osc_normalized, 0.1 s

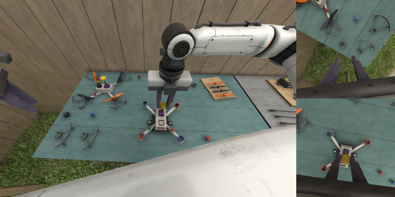R 354 -133 147, 0 0 -100, -23 -97 0, 30. L 467 403 161, 0 0 -100, -92 -39 0, 42. Base. Camera 141 -17 509, 58 -14 -80, -23 -97 0

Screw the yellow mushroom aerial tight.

[0.000, 0.000, 0.000, 0.000, 0.003, -0.334, 0.60, 0.000, 0.000, 0.000, 0.000, 0.000, 0.000, 0.35, 0.000, 0.000, 0.000]
